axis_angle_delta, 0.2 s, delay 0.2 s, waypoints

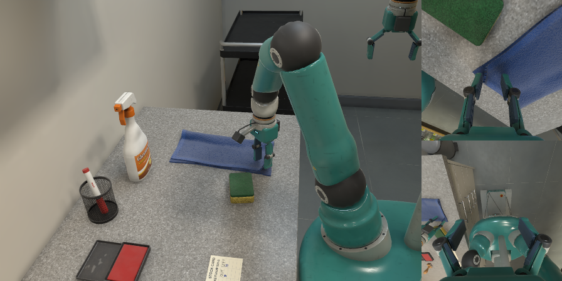R 434 60 300, 0 0 -100, 0 -100 0, 96. L 270 388 37, -1 0 -100, 72 70 -1, 36. Camera -610 323 728, 79 20 -57, 21 -98 -5

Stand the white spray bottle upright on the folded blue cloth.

right position: 0.0 0.0 0.0
left position: -2.3 -2.3 0.1; rotation: -0.69 0.72 0.00 9.1
